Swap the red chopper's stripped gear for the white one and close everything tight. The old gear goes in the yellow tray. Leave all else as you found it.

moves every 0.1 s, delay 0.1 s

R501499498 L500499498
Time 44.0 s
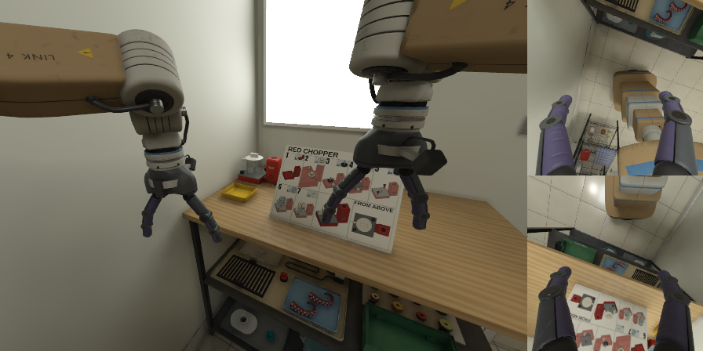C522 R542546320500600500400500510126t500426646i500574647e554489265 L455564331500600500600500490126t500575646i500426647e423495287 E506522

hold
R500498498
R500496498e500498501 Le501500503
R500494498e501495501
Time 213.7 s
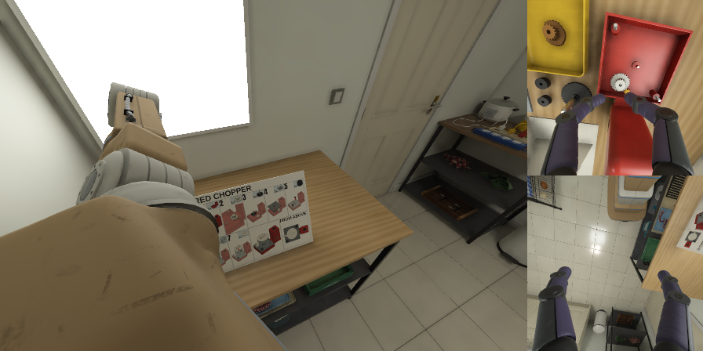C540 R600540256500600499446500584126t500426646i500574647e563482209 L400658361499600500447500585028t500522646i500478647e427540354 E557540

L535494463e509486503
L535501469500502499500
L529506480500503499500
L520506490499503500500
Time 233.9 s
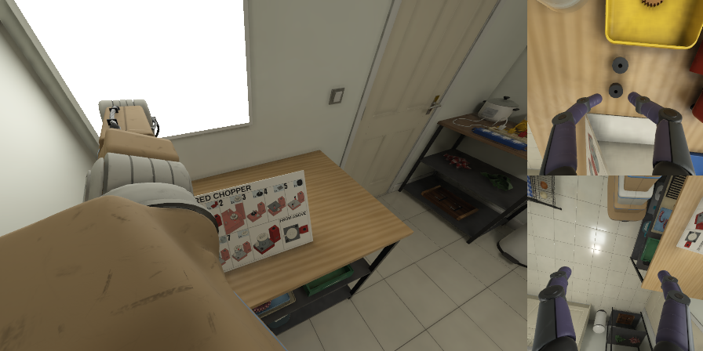C540 R600540256500600499446500584126t500426646i500574647e562482209 L429668331500600500452500588038t500527646i500473647e422545352 E557540

L499514499
L499516499
L500512499
L500507499
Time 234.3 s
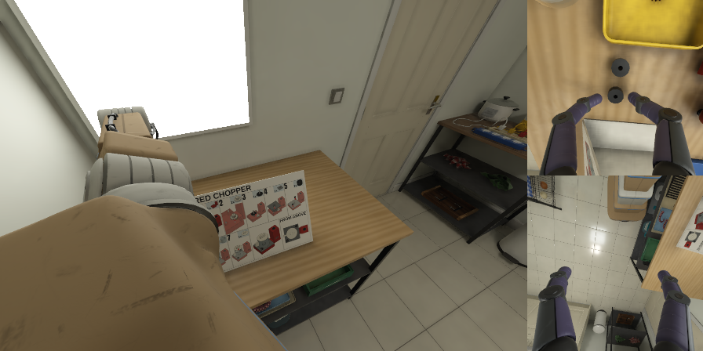C540 R600540256500600500446500584126t500426646i500574647e562482209 L429673331500600500452500588038t500527646i500473647e421550350 E557540

hold
hold
hold
Lt500494500i500505500
hold
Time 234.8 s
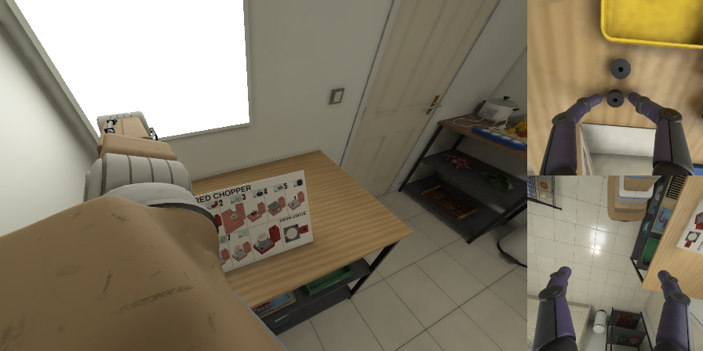C540 R600540256500600500446500584126t500426646i500574647e562482209 L429675331500600500452500588038t500527646i500473647e420552350 E557540

Lt500494500i500505500
Lt500494500i500505500
Lt500494500i500505500
Lt500494500i500505500
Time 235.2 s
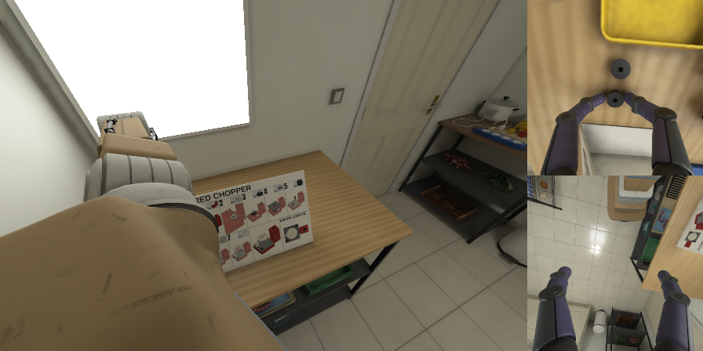C540 R600540256500600499446500584126t500426646i500574647e562482209 L429675331500600500452500588025t500520646i500478647e420552350 E557540

Lt500497499i500503499
Lt500493497i500511496
Lt500489495i500518493
Lt500487494i500520492
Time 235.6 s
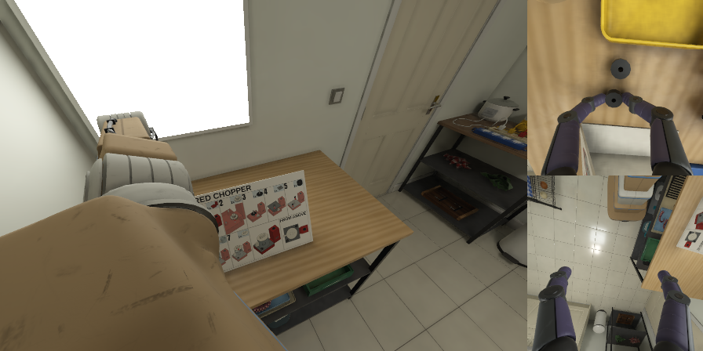C540 R600540256500600499446500584126t500426646i500574647e562482209 L429675331500600500452500588020t500517646i500480647e420552350 E557540

Lt500487494i500520492
Lt500487495
hold
hold
